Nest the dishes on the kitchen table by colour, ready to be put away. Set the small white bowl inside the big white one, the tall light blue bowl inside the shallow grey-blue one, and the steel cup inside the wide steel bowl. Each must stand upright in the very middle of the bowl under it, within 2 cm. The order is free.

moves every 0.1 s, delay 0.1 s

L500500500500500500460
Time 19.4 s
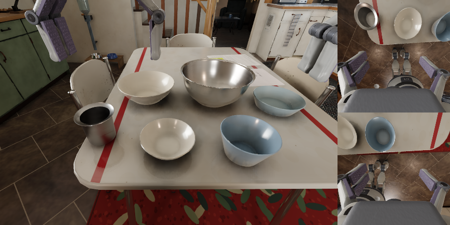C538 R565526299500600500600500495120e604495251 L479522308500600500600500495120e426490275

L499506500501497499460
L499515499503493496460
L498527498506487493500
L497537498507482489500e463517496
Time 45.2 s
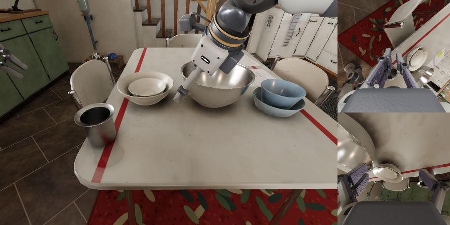C538 R513550340475585546440523424120e585503275 L402543349529587540543451576012e387518263

R441501492502504511500
R441502492501504511500
R441503492501503511500
R442503493501503511500
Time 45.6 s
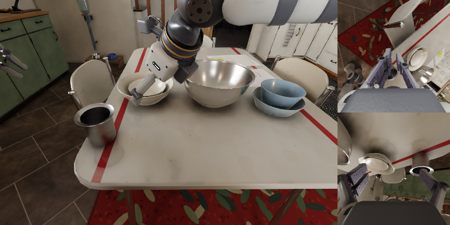C538 R490551337466580549433515428120e572502279 L402543349529587540543451576012e387518263

R442504493502503511500
R442505493502503511500
R445507494501503510500
R450508496501503510500
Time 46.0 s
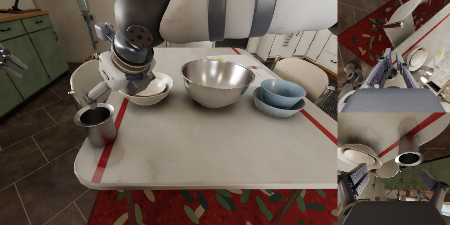C538 R467553334458574552428507431120e557502282 L402543349529587540543451576012e387518263

R461510498501502508500
R473510500501501506500
R486506502501501504500
hold
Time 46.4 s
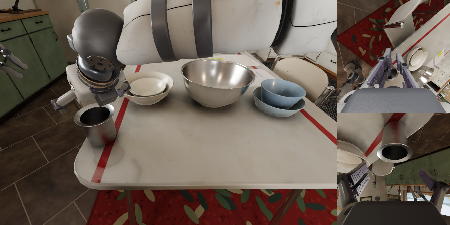C538 R453556333453570553426500433120e545506283 L402543349529587540543451576012e387518263

hold
hold
hold
hold
R498510503
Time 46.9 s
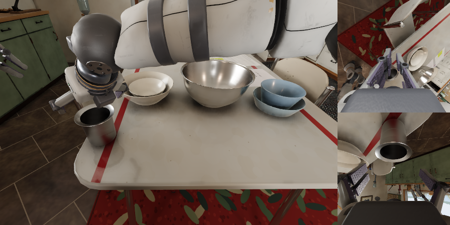C538 R452557333452569554425500433120e544506283 L402543349529587540543451576012e387518263

R495520506
R492528509
R491529510
R493527509
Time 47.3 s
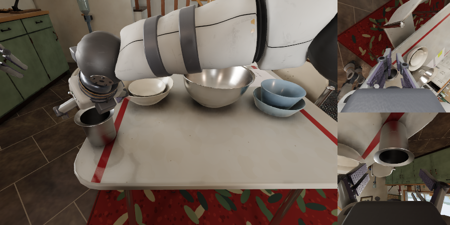C538 R451563335452570553425500433120e542510284 L402543349529587540543451576012e387518263

R494521506
R497512503
hold
hold
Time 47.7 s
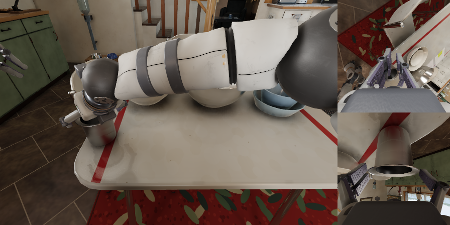C538 R448572338452570554425500433120e538516286 L402543349529587540543451576012e387518263

R500500500500500500460
R500500500500500500460
R500500500500500500460
hold
R500500500500500500460
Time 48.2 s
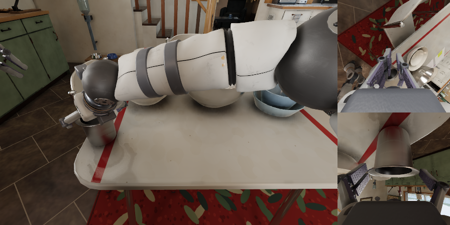C538 R448572338452569554425500434117e538516286 L402543349529587540543451576012e387518263

R500500500500500500460
R500500500500500500490
R500500500500500500490
R500500500500500500490
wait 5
R502489501500501500500
R505477503500502500500
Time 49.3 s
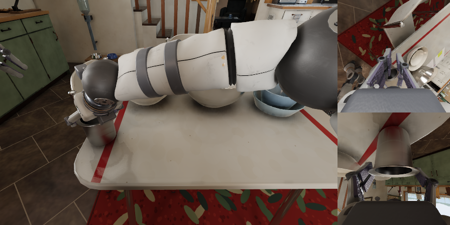C538 R448572338452569554425500434100e538516286 L402543349529587540543451576012e387518263

R514465507500504500500
R524460510500505500500
R534459514500506500500
R540461517500506500500
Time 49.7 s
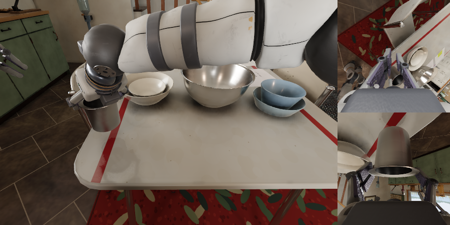C538 R455558341455569556422500438100e542510284 L402543349529587540543451576012e387518263

R544465520500506500500
R547469522500506500500
R549473523500506500500
R550475523500507500500
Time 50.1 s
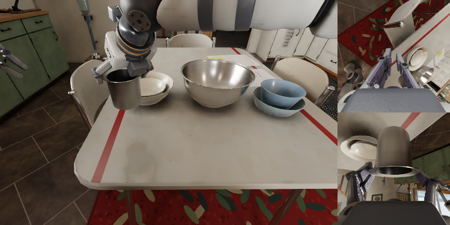C538 R472545348459569560417499444100e554504283 L402543349529587540543451576012e387518263

R551479523500507499500
R551482524500506499500
R552485525500506500500
R552488526500506500500
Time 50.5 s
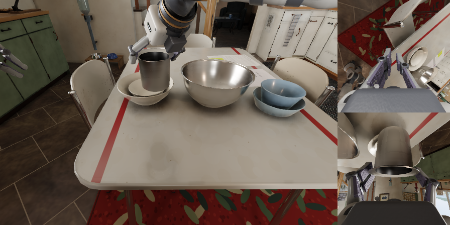C538 R493537358465569563413500451100e565503281 L402543349529587540543451576012e387518263

R552491526500507500500
R552494526500507500500
R552498528500507500500
R552502528501506499500
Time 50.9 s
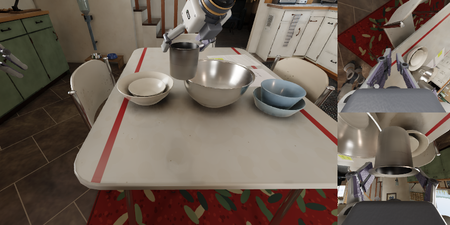C538 R513533368470570565409499459100e574505281 L402543349529587540543451576012e387518263

R550509529501506499500
R549515529501507500500
R543524529500507500500
R537531528500507500500
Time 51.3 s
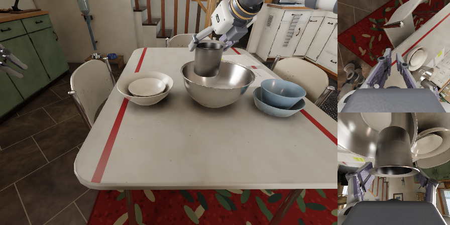C538 R533538379475569568406499466100e578510282 L402542349529587540543451576012e387518263

R527539526500506499500
R518542521501506499500
R508536515501505500500
R502527509
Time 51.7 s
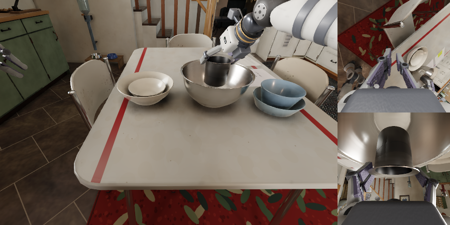C538 R543553389481570569403500474100e577519285 L402543349529587540543451576012e387518263

R499514504
R499506501500501499500
hold
hold
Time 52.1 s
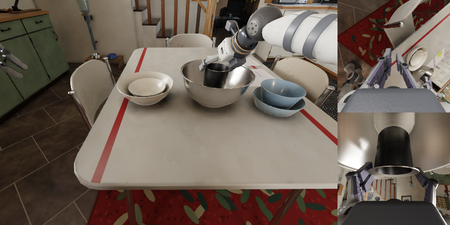C538 R543558390483570570403500476100e576522287 L402542349529587540543451576012e387518263

hold
R499511499500500501500
R499521499
R500528499
R500524499
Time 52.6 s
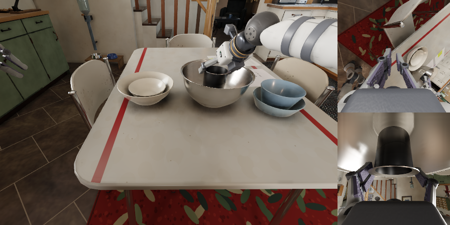C538 R543562390483570570403500476100e577524287 L402543349529587540543451576012e387518263

R499519499
R500514499
R500507500
hold
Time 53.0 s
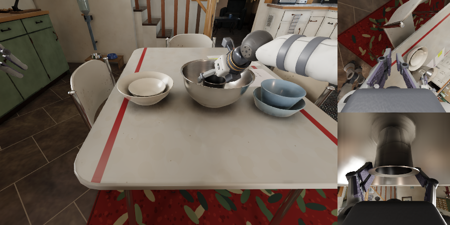C538 R543570390483569570403500476100e578527287 L402543349529587540543451576012e387518263

hold
R500500500500500500520
hold
hold
hold
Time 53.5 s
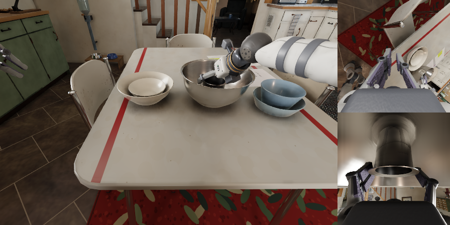C538 R543571390483569570403500476100e578527287 L402543349529587540543451576012e387518263

hold
hold
R500499499
R501492496
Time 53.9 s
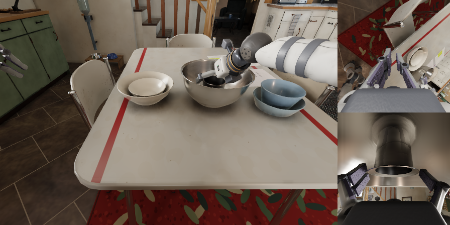C538 R543571390483569570403500476120e578527287 L402543349529587540543451576012e387518263

R502482493
R503472489
R503466486
R504459483
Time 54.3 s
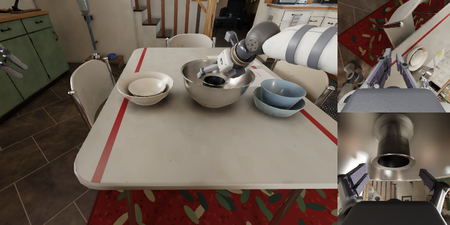C538 R544563387483569570403500476120e581523285 L402543349529587540543451576012e387518263

R505454480
R506453474
R506457469
R505464465
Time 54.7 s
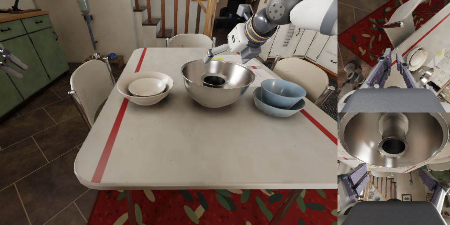C538 R546546378483569570403500476120e587514280 L402543349529587540543451576012e387518263

R505472464
R504481469
R503489477
R501495488
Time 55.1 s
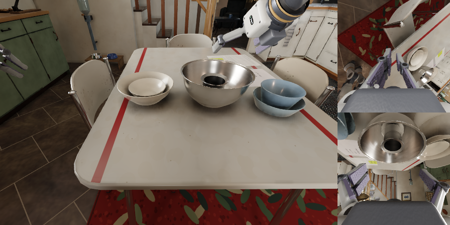C538 R548535365483569571403500477120e595507271 L402543349529587540543451576012e387518263

hold
R500500499
hold
hold
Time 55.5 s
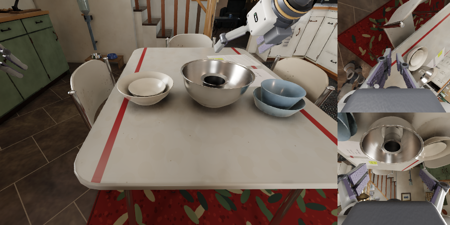C538 R548534363483569570403500476120e597506269 L402543349529587540543451576012e387518263

hold
hold
hold
hold
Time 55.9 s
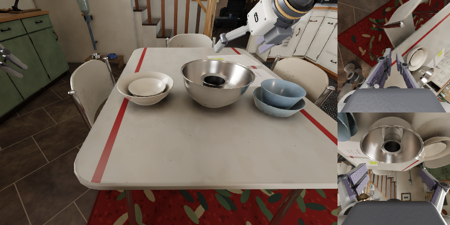C538 R548534363483569570403500476120e597506269 L402543349529587540543451576012e387518263

hold
hold
hold
hold
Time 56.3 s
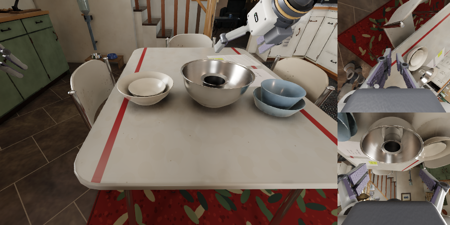C538 R548534363483569570403500476120e597506269 L402543349529587540543451576012e387518263

done
